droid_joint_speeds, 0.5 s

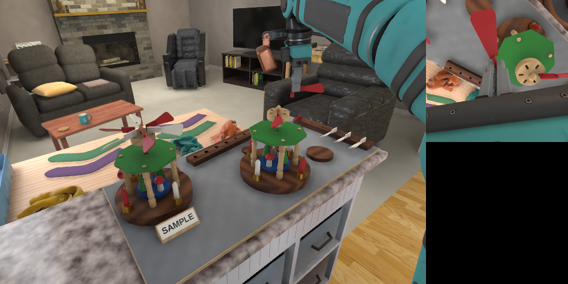R joints 40 2 79 -3 98 -81, 514 -402 1139, -3 -6 -100, -64 77 -3, 3. Camera 177 256 1350, 64 -60 -48, -70 -71 -5

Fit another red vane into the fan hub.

[-0.09, -0.12, 0.18, 0.00, -0.08, -0.39, 1.00]
